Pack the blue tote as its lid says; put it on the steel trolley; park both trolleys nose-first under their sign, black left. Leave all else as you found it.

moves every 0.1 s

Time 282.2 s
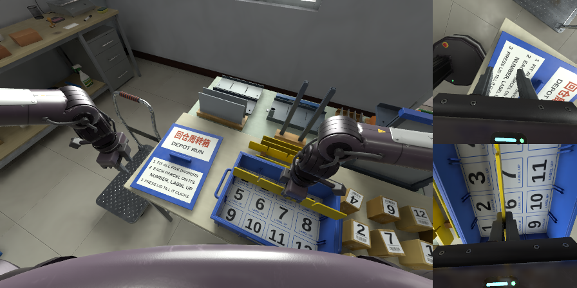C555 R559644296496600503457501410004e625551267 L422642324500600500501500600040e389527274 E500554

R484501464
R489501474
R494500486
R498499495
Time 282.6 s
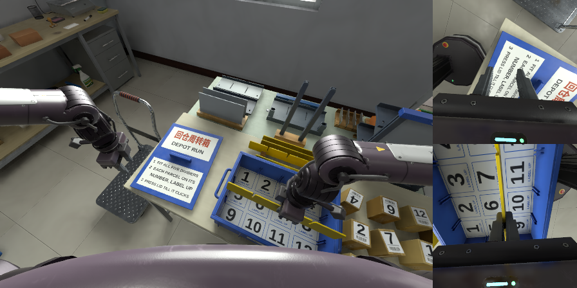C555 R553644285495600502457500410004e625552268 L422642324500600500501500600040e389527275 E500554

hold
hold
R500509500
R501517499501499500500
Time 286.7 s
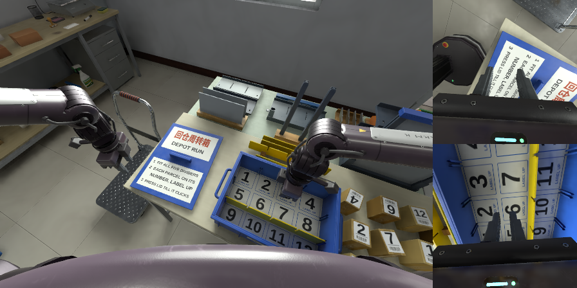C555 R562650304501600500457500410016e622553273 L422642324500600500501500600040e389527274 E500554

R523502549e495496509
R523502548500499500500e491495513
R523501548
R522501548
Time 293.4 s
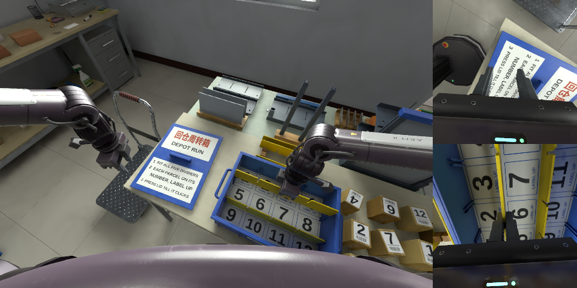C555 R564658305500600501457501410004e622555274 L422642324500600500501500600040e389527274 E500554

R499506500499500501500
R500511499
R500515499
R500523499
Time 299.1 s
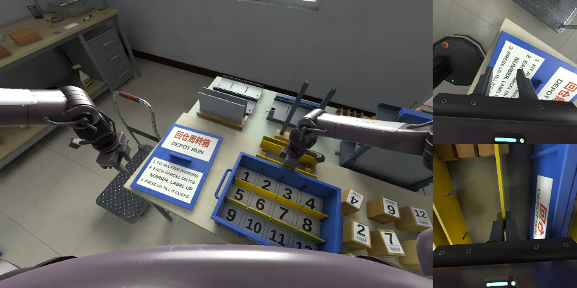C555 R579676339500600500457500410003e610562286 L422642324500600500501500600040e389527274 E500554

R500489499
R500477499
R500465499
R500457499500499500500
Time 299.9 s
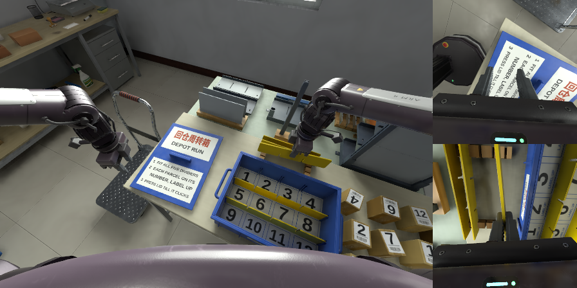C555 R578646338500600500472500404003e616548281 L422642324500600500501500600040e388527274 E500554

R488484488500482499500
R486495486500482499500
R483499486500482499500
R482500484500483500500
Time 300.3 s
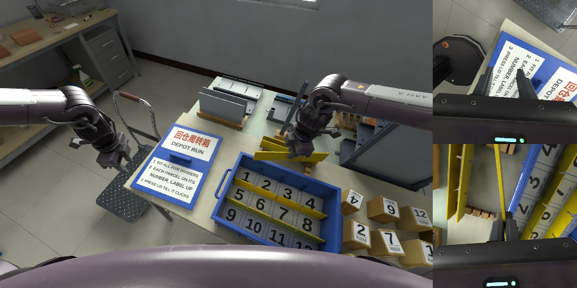C555 R572643333502600501499501400003e616546281 L422642324500600500501500600040e389527274 E500554

R482501483501483500500
R482501483501482499500
R481500483500482499500
R481500484500482499500e491496509
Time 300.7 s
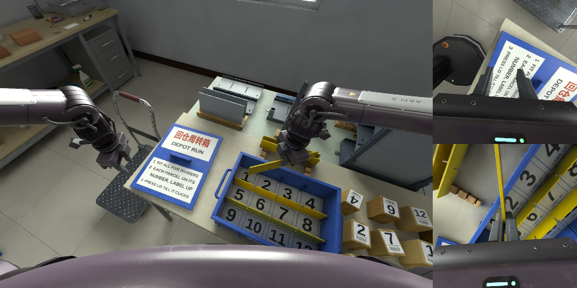C555 R563643326503600502527501404003e615546282 L422642324500600500501500600040e389527274 E500554

R481501484500482499500
R482501484501482499500
R482500483501482499500
R482500483500483499500
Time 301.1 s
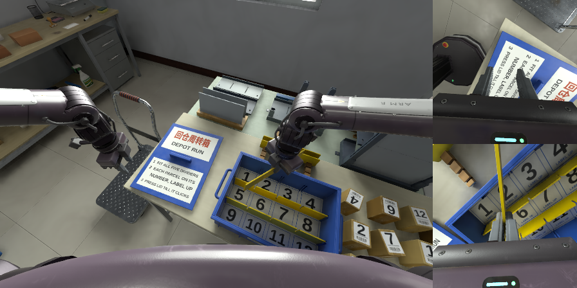C555 R555644319504600504552501415003e612545285 L422642324500600500501500600040e389527274 E500554

R481500484500483500500
R481500484501482500500
R482500483501482499500
R482500483500482499500e487496511
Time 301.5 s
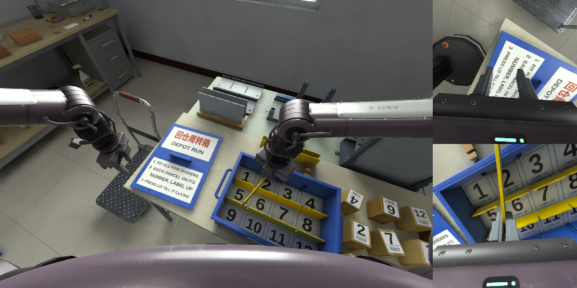C555 R547644312504600505573501432003e608545288 L422642324500600500501500600040e389527274 E500554

R482500483500482499500
R482500485501483499500
R485501487501486500500
R490500490500490500500
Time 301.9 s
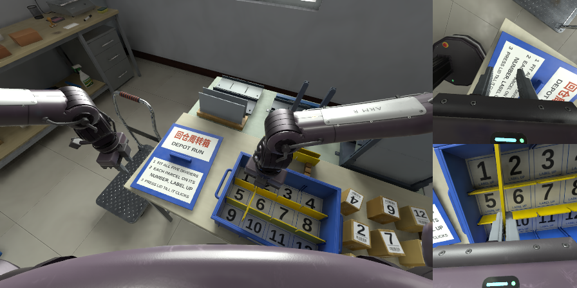C555 R539644306503600507588500453003e603544293 L422642324500600500501500600040e389527274 E500554

R495500494500495500500 L501499499
hold
R501499499500500500500
hold
R501501499
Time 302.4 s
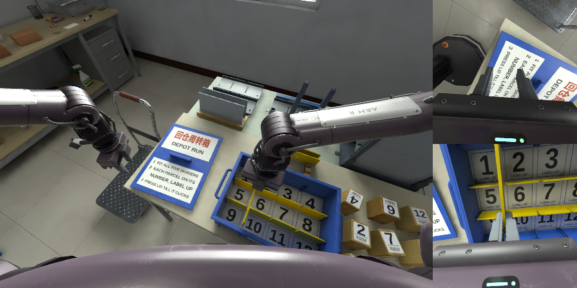C555 R538644305503600507590500457003e601544294 L422642324500600500501500600040e389527274 E500554

R501509499
R502516498
R501515497
R499511495
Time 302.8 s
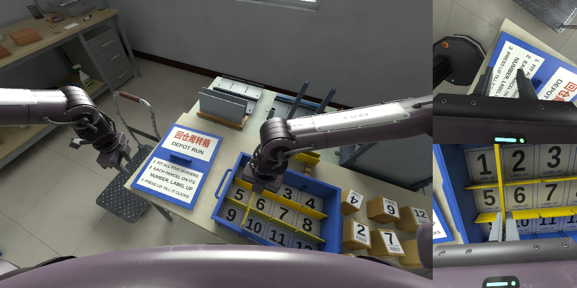C555 R538650304504600507590500457003e601547295 L422642324500600500501500600040e389527274 E500554

R500510497497500502500
R501512500493500503500
R502516500494500503500
R502516500
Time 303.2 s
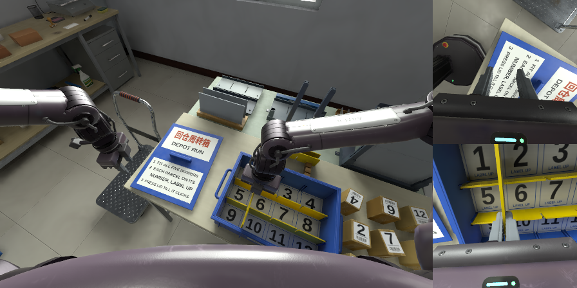C555 R538656304500600500590500457003e602551294 L422642324500600500501500600040e389527274 E500554

R501510500
hold
hold
hold
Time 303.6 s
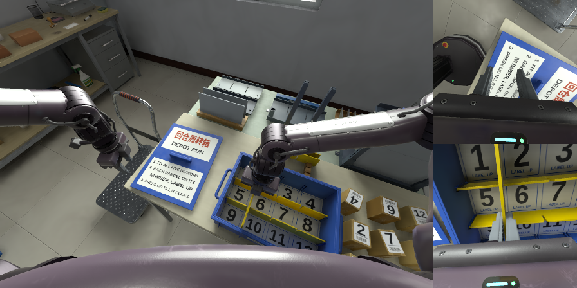C555 R538658304500600500590500457003e601553294 L422642324500600500501500600040e389527274 E500554

R500503499
R500507499501499500500e494500503
R500511499e495502504
R500515500e496508503
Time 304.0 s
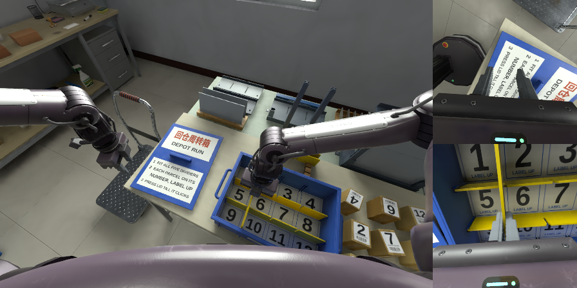C555 R538662304500600500591500458003e600553295 L422642324500600500501500600040e389526274 E500554

R500524499
R501530499500500500500
R501526499
R500518500
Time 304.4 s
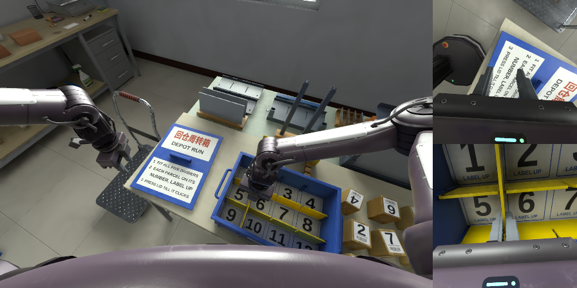C555 R538674304500600500591500458003e597560296 L422642324500600500501500600040e389527274 E500554

R501512499
R500508499
hold
hold
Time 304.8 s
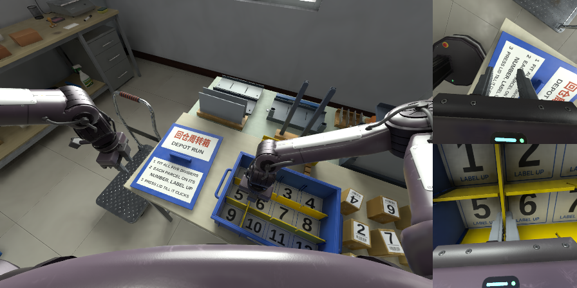C555 R537676305500600500591500458003e597562297 L422642324500600500501500600040e389527275 E500554

hold
R501503499500500500513
hold
hold
hold
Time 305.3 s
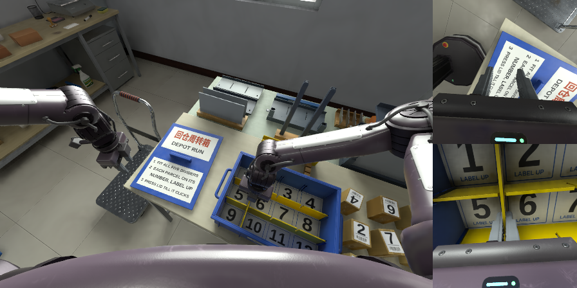C555 R538676305500600500591500458005e597562297 L422642324500600500501500600040e389527275 E500554

hold
hold
R500497499
R500486498
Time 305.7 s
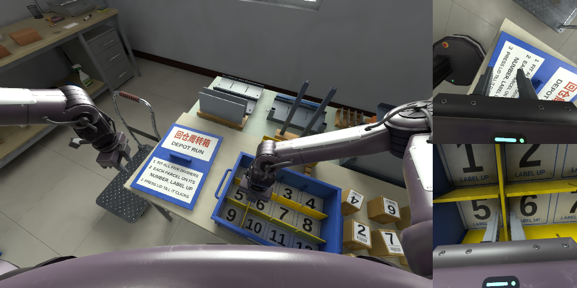C555 R537676304500600500591500458016e597562296 L422642324500600500501500600040e389526274 E500554

R501475499500501500500
R501466500500505500500
R501460500500510500500e509477497
R504461502500514500500
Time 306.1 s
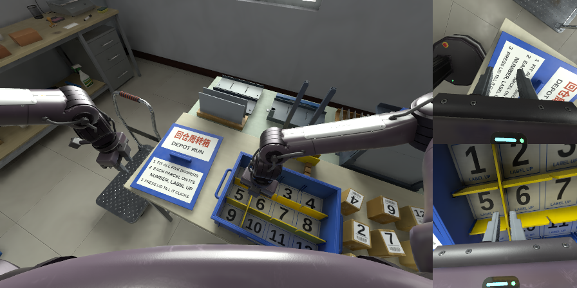C555 R538660305500600500586500448016e600555295 L422642324500600500501500600040e389527274 E500554

R506466505500517500500
R511475510500518500500
R515483515500518500500
R518491517500518500500
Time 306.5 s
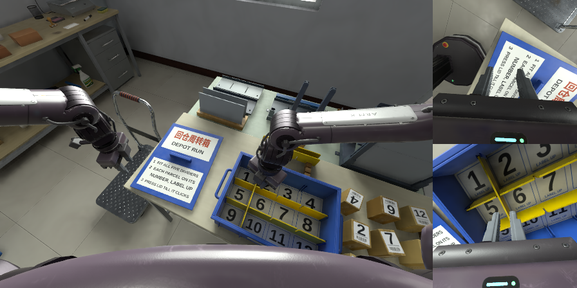C555 R543650310500600500568500427016e606549291 L422642324500600500501500600040e389527274 E500554

R520497519500518500500
R522500522500518500500
R524501525500518500500
R525501526500518500500
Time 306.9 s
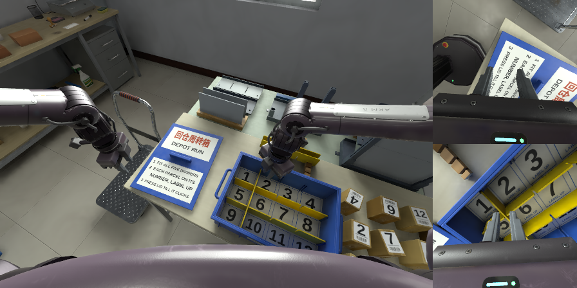C555 R553651321500600500545500411016e610550287 L422642324500600500501500600040e389527274 E500554

R525501526500518500500e502499498
R525501525500518500500
R525501526501518499500
R525501525501518499500
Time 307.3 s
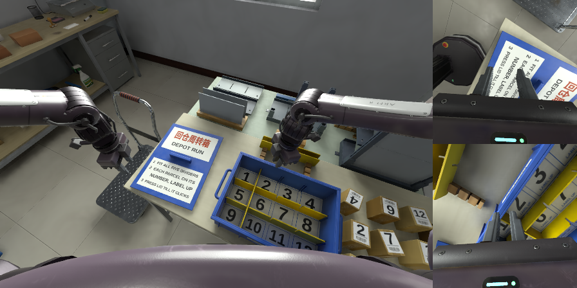C555 R564652333500600500518500402016e611550286 L422643324500600500501500600040e389527274 E500554

R525500525500518500500
R526501525500518500500
R525501526501518500500
R524500526501518500500
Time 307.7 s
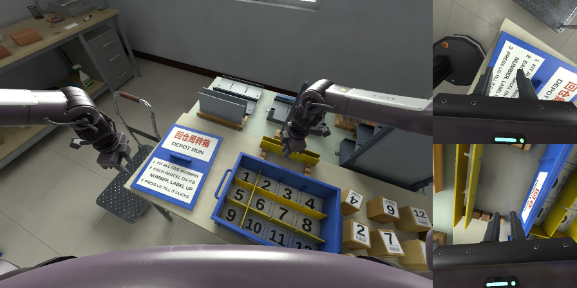C555 R575652345500600500490500400016e611552286 L422643324500600500501500600040e389527274 E500554

R525500526500517500500
R524501525500517500500
R523500525501517500500
R520500520501515500500
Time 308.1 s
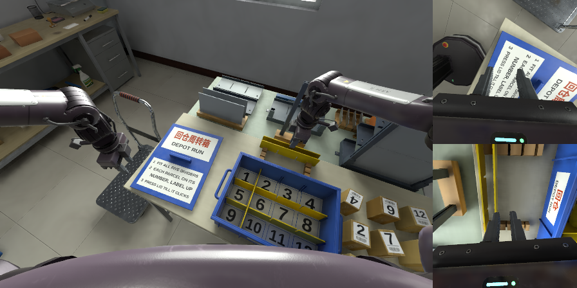C555 R586653356500600500465500406016e607554290 L422643324500600500501500600040e389527274 E500554

R514500513500511500500
R508499506
R502499501
R500499499501500499500
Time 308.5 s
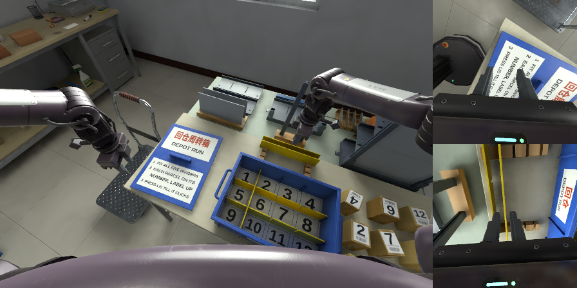C555 R588653359500600500458500409016e604555292 L422643324500600500501500600040e389527274 E500554

hold
hold
R500509499
R501519499500501500500
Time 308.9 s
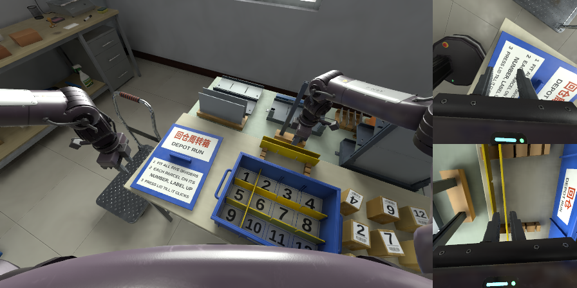C555 R588656359500600500458501409016e604556292 L422643324500600500501500600040e389527274 E500554

R501528499e488513508
R500533499500501501500
R500532499500501500500
R500526499500501500500
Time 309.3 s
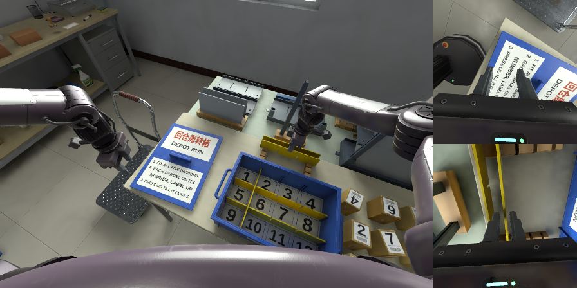C555 R589669359500600500456500410016e600562294 L422642324500600500501500600040e388526274 E500554

R501521499
R500518499
R500510498
hold
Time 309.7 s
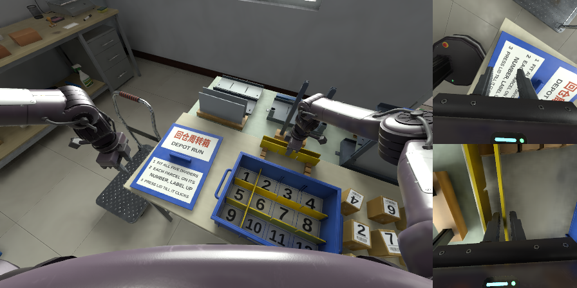C555 R589676359500600500456500410016e596567295 L422642324500600500501500600040e389527274 E500554

hold
R500499498500500500484
hold
hold
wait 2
